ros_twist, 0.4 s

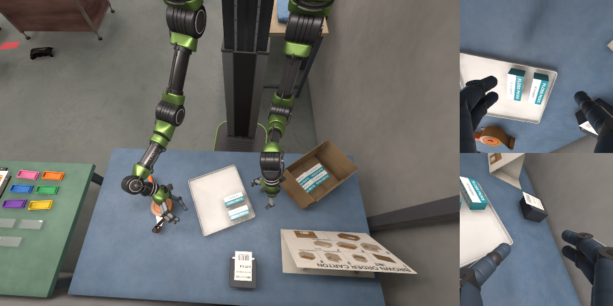R 750 -205 967, 55 75 -36, 70 -17 70, 68, tips 0 -44 146, 12 42 147, -12 42 147. L 622 146 950, 10 -21 -97, 84 54 -3, 102, tips 0 60 145, 12 -59 147, -12 -59 146. Base. Camera 863 56 1910, -41 -8 -91, -12 99 -3

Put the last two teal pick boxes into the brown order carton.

right_twist: {linear: {x: 0.000, y: -0.001, z: 0.000}, angular: {x: 0.00, y: 0.00, z: 0.00}}
right_gripper: {position: 0.069}
right_thumb: {thumb_x: 0.000, thumb_y: 0.000, thumb_z: 0.000}
right_index: {index_x: 0.000, index_y: 0.000, index_z: 0.000}
right_middle: {middle_x: 0.000, middle_y: 0.000, middle_z: 0.000}
left_twist: {linear: {x: 0.073, y: -0.214, z: -0.110}, angular: {x: 0.19, y: 0.05, z: -0.15}}
left_gripper: {position: 0.103}
left_thumb: {thumb_x: 0.000, thumb_y: 0.000, thumb_z: 0.000}
left_index: {index_x: 0.000, index_y: 0.000, index_z: 0.000}
left_middle: {middle_x: 0.000, middle_y: 0.000, middle_z: 0.000}
cmd_vel: {linear: {x: 0.000, y: 0.000}, angular: {z: 0.000}}
